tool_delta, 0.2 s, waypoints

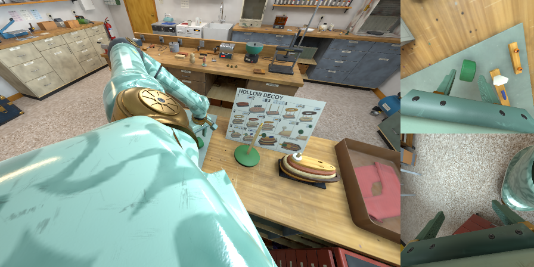R 104 746 -403, -25 89 -38, -25 31 92, 110. L -5 545 458, 0 100 0, -81 0 -59, 52. Base. Head 69 48. Camera 1481, 0 75 66, 100 0 0

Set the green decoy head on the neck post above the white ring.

R500500500500499500500 L496500504500499500500 B500500500 E497500
